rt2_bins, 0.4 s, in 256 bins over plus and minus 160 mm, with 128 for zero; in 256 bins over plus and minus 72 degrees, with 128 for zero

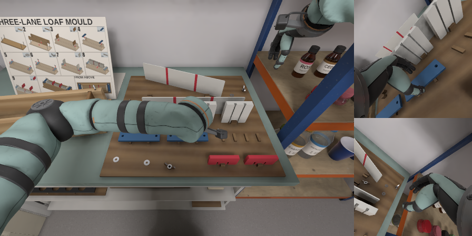R 575 -275 232, 0 0 -100, 98 -18 0, 36, tips 12 15 104, 18 64 105, 3 64 105. L 464 -37 47, 0 0 -100, -100 0 0, 47, tips 12 -9 104, 18 -69 105, 4 -69 105. Base. Head 0 40. Camera 165 -2 467, 65 0 -76, 0 -100 0

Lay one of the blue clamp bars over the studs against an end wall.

0 128 128 128 128 128 128 140 128 128 128 128 128 128 128 128 128 128 129 126 128 128 128 105 128 128 128 128 128 128 128 128 128 128 128 128 128 128
